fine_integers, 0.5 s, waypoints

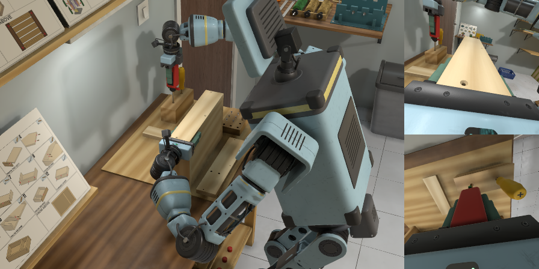R 637 -329 201, 1 -1 -100, -2 -100 1, 42. L 424 7 197, 0 -100 0, -100 0 0, 75. Base. Camera -193 1407 1281, 30 -76 -58, -93 -37 0
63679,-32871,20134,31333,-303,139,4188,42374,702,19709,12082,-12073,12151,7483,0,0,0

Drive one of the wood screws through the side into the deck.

58804,-33096,25554,31350,-287,156,3200,42443,723,19699,12147,-12066,12282,6480,2,4,-1
